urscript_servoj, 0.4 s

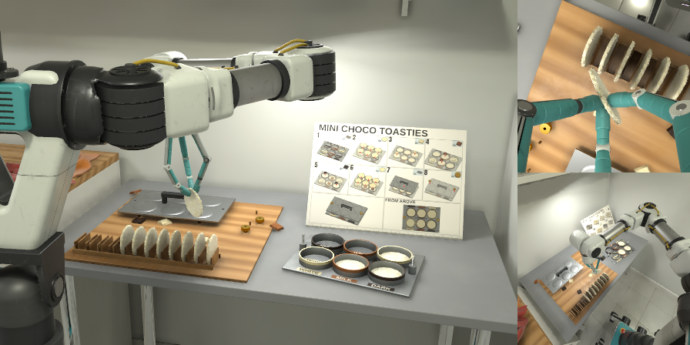R joints 97 47 -97 124 93 -97 0, 472 -197 934, -9 -17 -98, 23 95 -19, 3, tips 0 -7 199, 9 5 200, -5 2 199. Torso joints 344. Base. Camera -795 -473 1421, 94 9 -32, 10 -100 1
servoj([1.6910, 0.8267, -1.6848, 2.1635, 1.6285, -1.6899, 0.0032])
rq_move(251)
set_thumb([0.000, -0.007, 0.199])
set_index([0.009, 0.005, 0.200])
set_middle([-0.005, 0.002, 0.199])
set_torso([0.344])
set_base([0.000, 0.000, 0.0000])

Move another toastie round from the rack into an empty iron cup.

servoj([1.7004, 0.9206, -1.7692, 2.0638, 1.5551, -1.8027, -0.7667])
rq_move(255)
set_thumb([0.000, -0.003, 0.198])
set_index([0.001, 0.000, 0.197])
set_middle([0.001, 0.001, 0.197])
set_torso([0.342])
